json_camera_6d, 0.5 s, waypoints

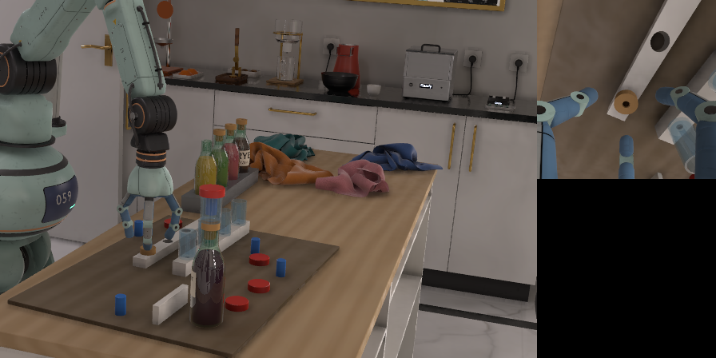R -244 116 1645, -7 97 25, 91 16 -38, 74, tips 0 -45 146, 39 23 146, -39 22 147. Base. Camera 604, 6 -97 -25
{"arm": {"position": [-0.244, 0.116, 1.645], "rotation": [0.411, -0.199, 0.889, 0.909, 0.160, -0.385], "gripper": 0.074, "thumb": [0.000, -0.045, 0.146], "index": [0.039, 0.023, 0.146], "middle": [-0.039, 0.022, 0.147]}, "base": [0.000, 0.000, 0.000]}

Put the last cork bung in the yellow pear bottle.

{"arm": {"position": [-0.246, 0.135, 1.650], "rotation": [0.411, -0.199, 0.890, 0.909, 0.160, -0.385], "gripper": 0.045, "thumb": [0.000, -0.028, 0.146], "index": [0.026, 0.015, 0.146], "middle": [-0.024, 0.014, 0.147]}, "base": [0.000, 0.000, 0.000]}
